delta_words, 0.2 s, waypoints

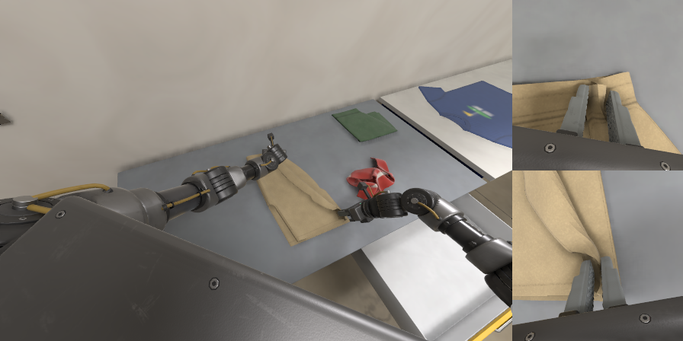R 365 728 304, -32 91 26, 87 17 46, 10. L 85 728 630, 2 74 67, 100 0 -3, 22. Base. Head 20 54. Camera 1553, 0 81 58, 100 0 0

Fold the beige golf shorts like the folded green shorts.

R right 20 down 1 away 9 tipleft 1 open 16 L right 18 away 7 cw 3 open 4 B500500500 E499500
